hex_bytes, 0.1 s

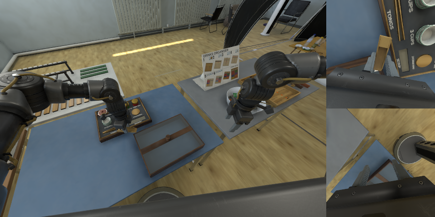R 319 470 310, 0 100 0, -11 0 -99, 64. L -214 600 358, 0 100 -1, 6 1 100, 28. Base. Camera 692, 0 76 65, 100 0 0

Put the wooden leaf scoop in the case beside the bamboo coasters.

8008008008008008006AC77D90B8037FF805694C9A800800800
